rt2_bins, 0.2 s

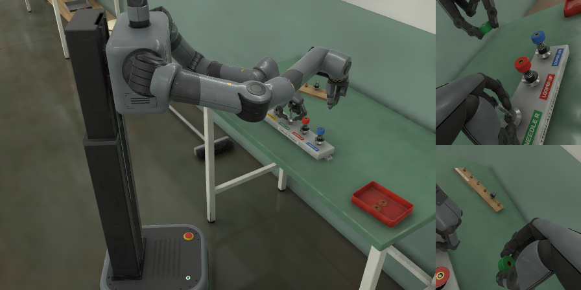R 691 26 157, 0 0 -100, 48 88 0, 19, tips 16 27 123, 25 62 125, 6 62 125, -14 43 56. L 569 97 45, 0 -10 -99, -99 16 -2, 14, tips 17 -24 109, 26 -65 109, 6 -45 65, -13 -42 58. Base. Camera 234 -1314 946, 3 81 -58, 100 -4 -1

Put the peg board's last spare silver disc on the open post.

0 128 128 128 128 128 128 243 128 128 128 128 128 128 128 128 128 128 128 128 128 128 125 128 128 128 223 127 129 128 129 125 129 128 128 128 128 128 128 128 128 128
